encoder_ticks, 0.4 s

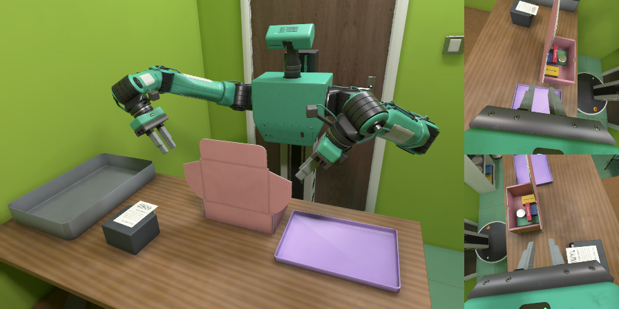R joints 117 38 -110 66 140 -81 -64, 709 -220 246, 0 55 -84, 100 -1 0, 30. L joints 91 35 -62 65 111 -96 -53, 716 202 235, -1 -61 -79, -100 0 1, 28. Torso joints 530. Base. Camera 1399 345 621, -81 -40 -43, -42 91 -7
3384,2475,797,2802,3644,1125,1318,30,3082,2449,1342,2792,3314,960,1444,28,530,0,0,2048

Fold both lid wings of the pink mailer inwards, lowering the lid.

3355,2478,781,2884,3622,1228,1338,27,3061,2446,1338,2821,3306,987,1452,28,531,0,0,2048
